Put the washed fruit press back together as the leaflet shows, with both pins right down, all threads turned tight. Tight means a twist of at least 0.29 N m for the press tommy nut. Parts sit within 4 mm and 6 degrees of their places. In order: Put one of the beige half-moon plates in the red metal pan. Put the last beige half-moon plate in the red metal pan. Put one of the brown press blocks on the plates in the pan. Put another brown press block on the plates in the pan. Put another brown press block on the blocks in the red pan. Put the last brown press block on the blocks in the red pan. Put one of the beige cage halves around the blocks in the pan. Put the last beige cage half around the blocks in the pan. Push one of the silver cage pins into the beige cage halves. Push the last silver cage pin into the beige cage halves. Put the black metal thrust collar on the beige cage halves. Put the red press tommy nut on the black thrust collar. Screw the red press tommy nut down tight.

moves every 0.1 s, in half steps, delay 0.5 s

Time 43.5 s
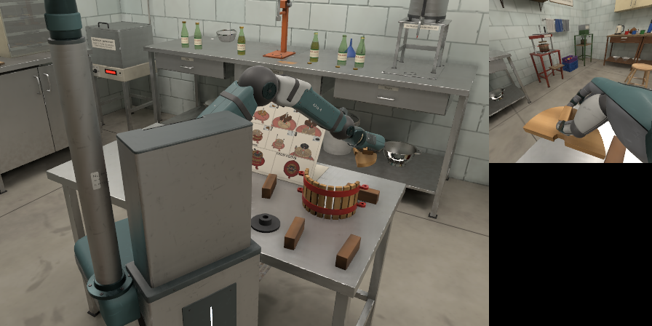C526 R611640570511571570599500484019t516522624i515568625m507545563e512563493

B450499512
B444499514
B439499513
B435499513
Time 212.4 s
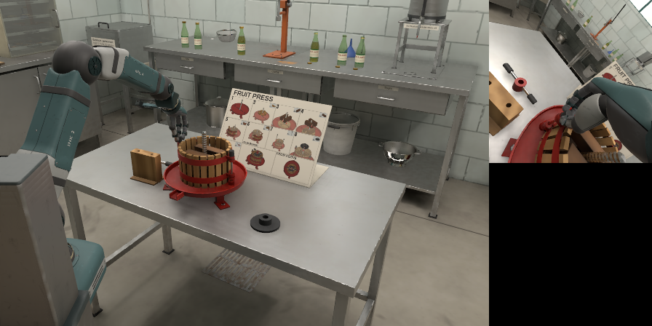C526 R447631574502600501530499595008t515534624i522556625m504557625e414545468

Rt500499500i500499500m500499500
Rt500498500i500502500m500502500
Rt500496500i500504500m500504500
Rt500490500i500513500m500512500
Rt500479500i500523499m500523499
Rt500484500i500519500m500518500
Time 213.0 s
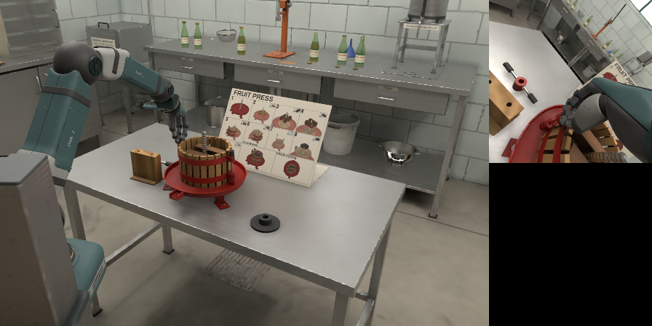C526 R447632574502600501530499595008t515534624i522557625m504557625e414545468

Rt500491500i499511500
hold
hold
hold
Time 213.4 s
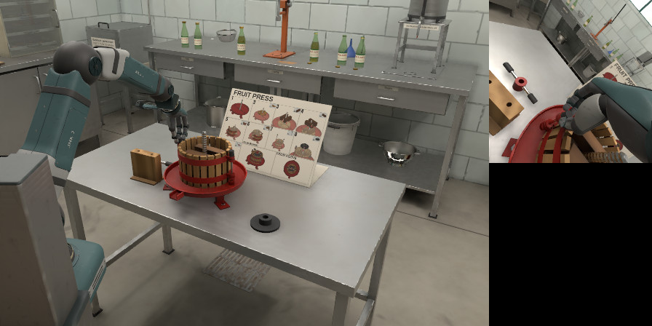C526 R446632574502600501530499595018t515529624i522562625m504562625e414545468

hold
R501496498
R501486498
R500476500
R500470500
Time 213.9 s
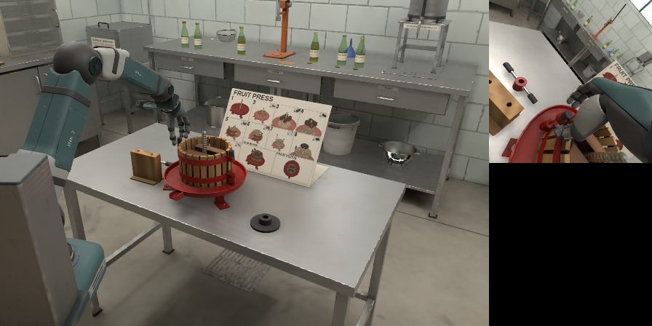C526 R447632574502600501530499595051t515514624i521580625m504580625e414545468

R500462500
R501450498500502500500
R508436492501504503500
R518422484501508503500
R536426467502514505500
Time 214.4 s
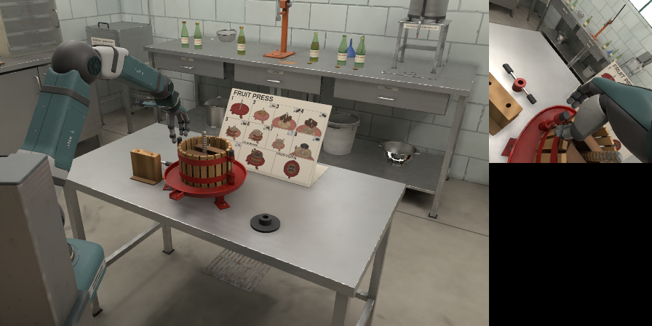C526 R447629574502600501530499595051t515514624i521580625m504580625e413545467

R557446448506524507500
R573476436507532509500
R578506429507534509500
R581528428507534509500
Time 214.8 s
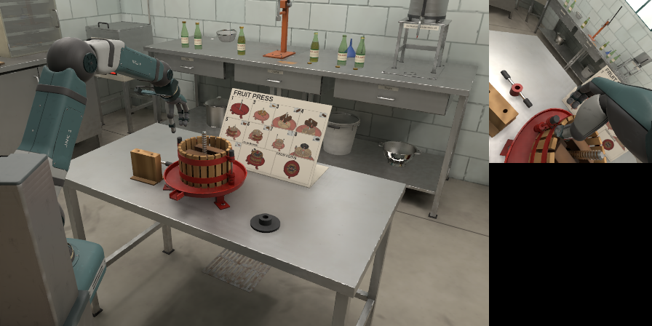C526 R447618573501600501532499595051t515514624i521580625m504580625e413542464

R581538428507534509500
R579542427507534509500
R578542429508534508500
R578542429508534508500
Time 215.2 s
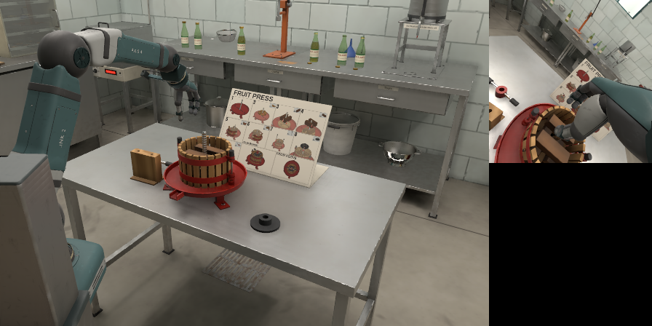C526 R458606563497600505548497588051t515514624i521580625m504580625e413538455

R579542427508534506500
R579540427510534507500
R579540427510536507500
R577544427510534507500
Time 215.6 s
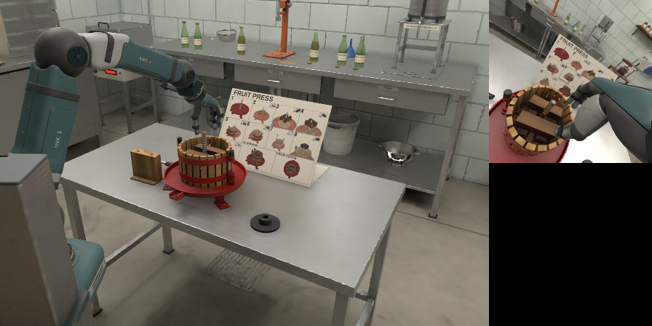C526 R475614548492599512569497572051t515514624i521580625m504580625e416536448

R577546427508534506500
R576548430508532506500
R570556432509530504500
R564568438509528504500
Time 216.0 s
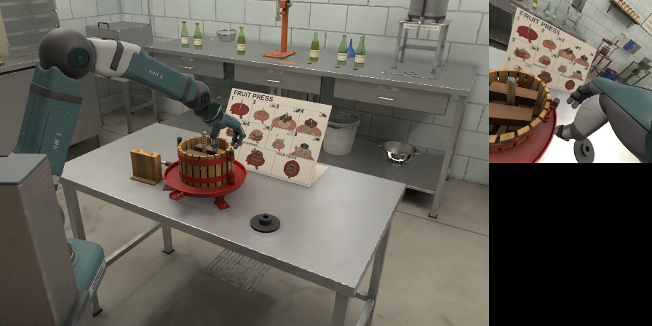C526 R491623534490597522586497551051t515514624i521580625m504580625e420536445

R553576449507524503500
R538578462506516502500
R524572475503510499500
R513556486
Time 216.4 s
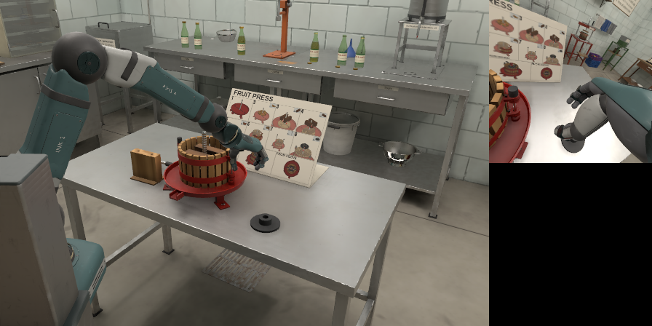C526 R507633519492595532596499527051t515514624i521580625m504580625e426537444

R505538493500502500500
R502524496
R501512498
hold
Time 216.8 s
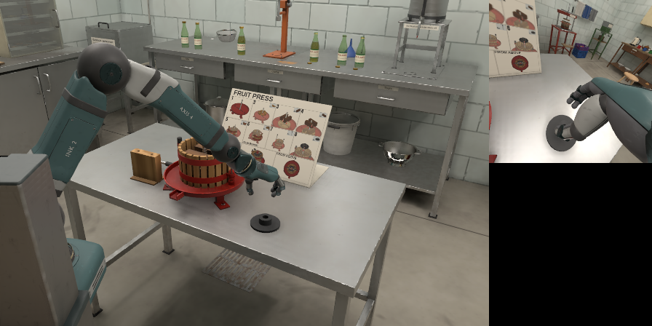C526 R518649509496592538599501510051t515514624i521580625m504580625e437543446

R500502500
hold
hold
hold
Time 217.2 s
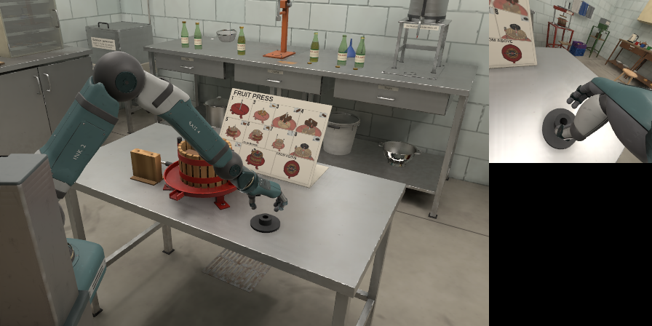C526 R520658507497592539600500508051t515514624i521580625m504580625e442547449

R500512500
R501526498
R503532499
R502532501
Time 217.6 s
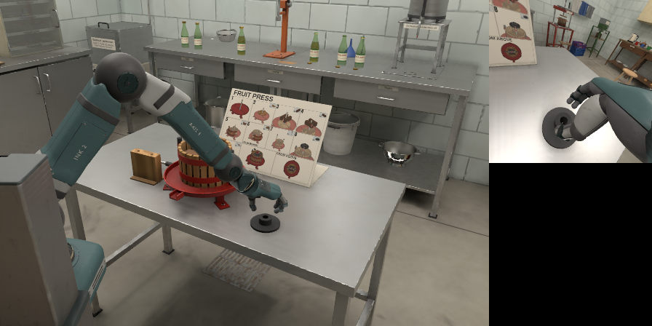C526 R520659507497592539600500508051t515514624i521580625m504580625e442547449

R500524500
R500514500
R500506500
R500504500
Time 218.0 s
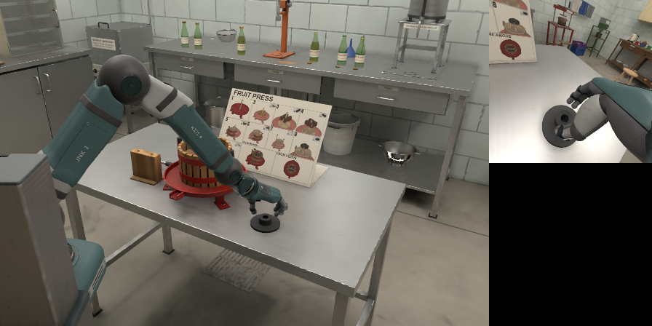C526 R520663507497592539600500508051t515514624i521580625m504580625e444549450

hold
hold
hold
Rt500506500i500495500m500495500
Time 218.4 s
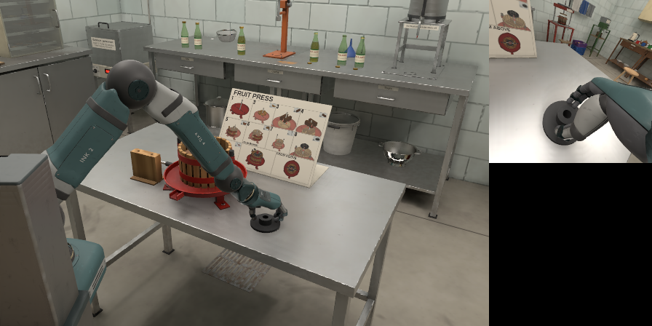C526 R520667507497592539600500508051t515514624i521580625m504580625e446551451

hold
Ri500495500m500495500
Rt500504500i500495500m500495500
Rt500504500i500495500m500495500
Ri500495500m500495500
Rt500504500i500498500m500499500
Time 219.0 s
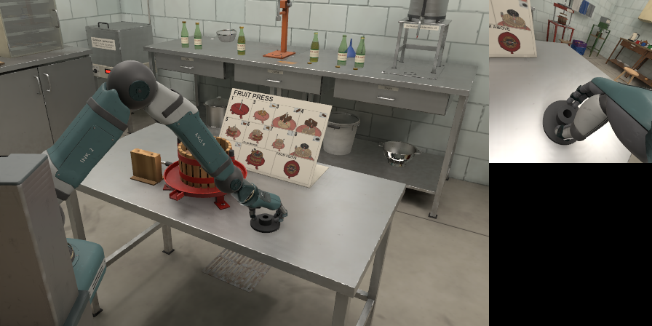C526 R520667507497592539600500508049t515515624i521579625m504579625e447552451

Rt500505499i500496499m500498499
Rt501512497i500492498m500496498
Rt501518496i500488497m500493498
R500492500t501514497i500490498m500494498
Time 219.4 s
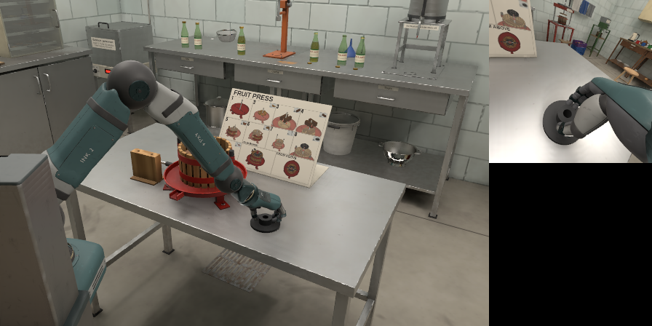C526 R520667507497592539600500508036t515521624i521572626m504572626e447552451

R500478500t501512498i500492499
R500460500501500498500i499492498
R498444499t502515497i499490498m500494499
R497426503t502517496i499489497m501493498
R492410509500498500500t502518495
R481402518500494500500
R473402528500492500500
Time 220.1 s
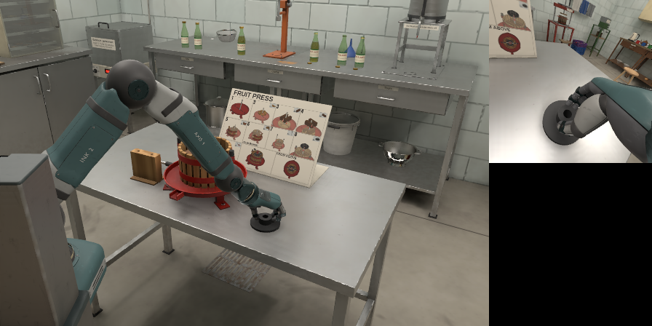C526 R520666507496592539600501508033t515523624i521570625m504571625e446551451

R464406539500490500500
R455416548500488500500
R448426556500486500500
R442434564500484500500
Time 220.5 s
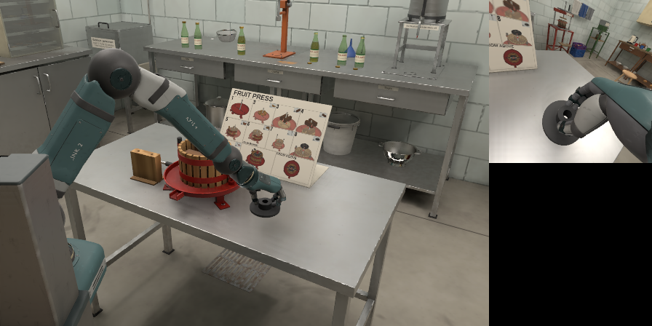C526 R519651508497592539600500509033t515523624i521570625m504571625e438544447

R436442568500482500500
R435448570500482500500
R434450572500482500500
R432450571500482500500
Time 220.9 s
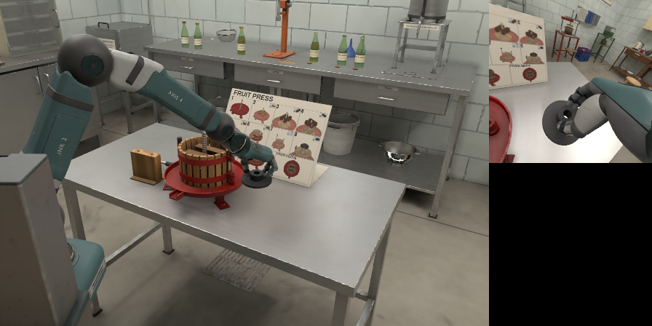C526 R512631515494592539599500516033t515523624i521570625m504571625e427537443

R432450571500482500500
R432452573500482500500
R432458573502482501500
R432466571502484501500
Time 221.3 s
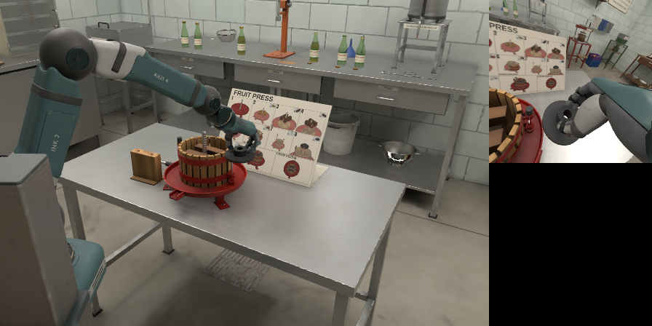C526 R499618529489592537596499529033t515523624i521570625m504571625e420535442

R441482562500486500500
R453506549500488500500
R468522534500492500500
R482524516
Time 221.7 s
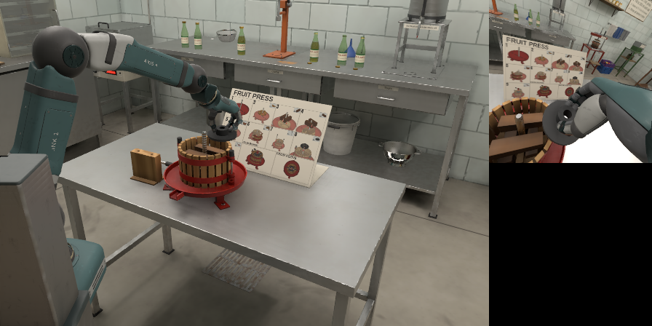C526 R485608545484592535591500542033t515523624i521570625m504571625e416535445

R494516504
R496510500
hold
R500500500
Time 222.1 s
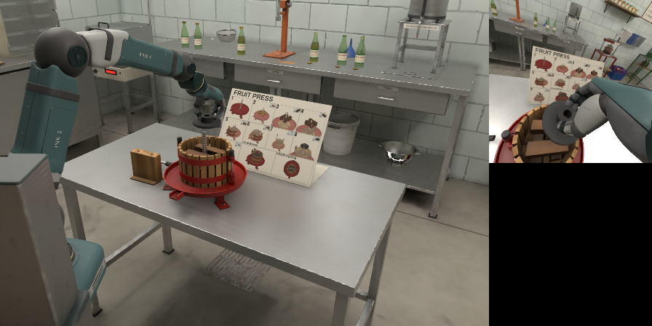C526 R472605558480592533585500552033t515523624i521570625m504571625e415536450

hold
R501496498500500500500t503518496
hold
hold
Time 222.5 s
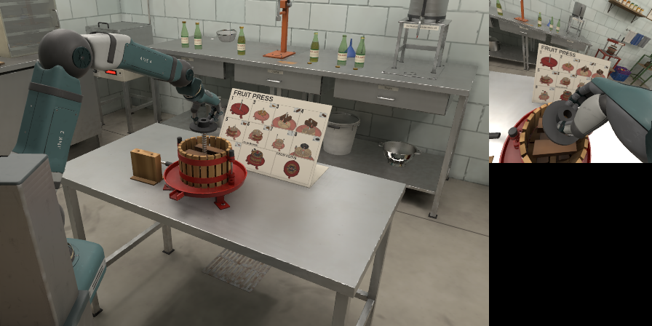C526 R470610560479592533585500553033t515523624i521570625m504571625e416537452

R500498500
hold
R500500500498498499500
R500502500497496497500
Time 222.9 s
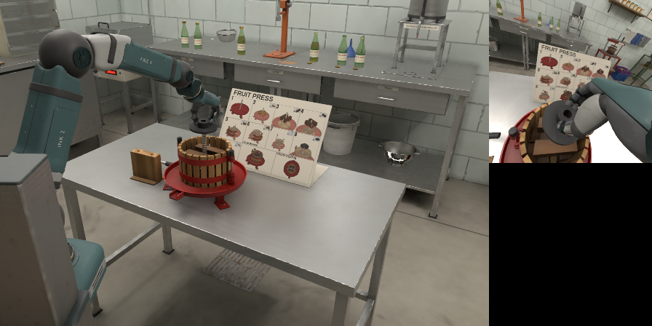C526 R470610560479592533585500553033t515523624i521570625m504571625e416537452

R499504502497494497500
R499504502497496497500
R499506502497496497500
R500508500497496497500
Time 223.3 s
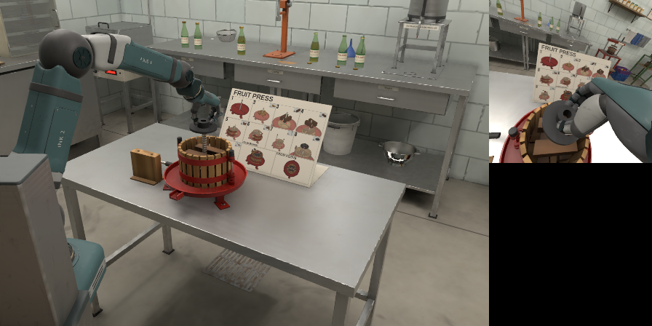C526 R470610560479592533585500553033t516523624i521570625m504571625e416537452

R500508500
R498508499
R499508497
R501508498
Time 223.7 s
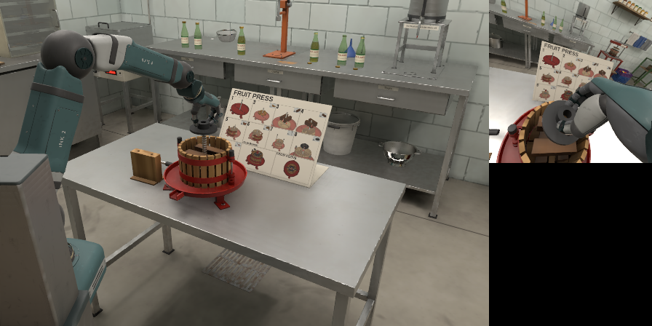C526 R470612561480593530583500556033t516523624i521570625m504571625e416537453

R500508500
R500506500
hold
hold
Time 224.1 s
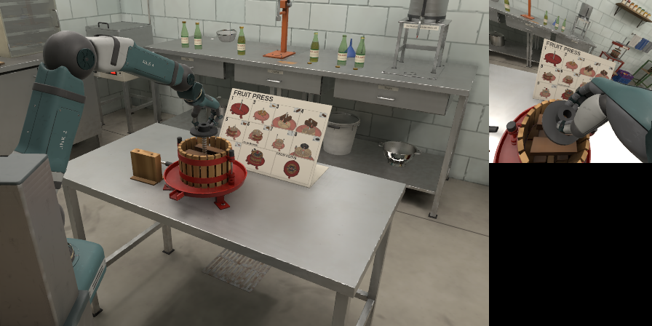C526 R470614561481594529582499558033t516523624i521570625m504571625e417538454

hold
hold
hold
R498496499
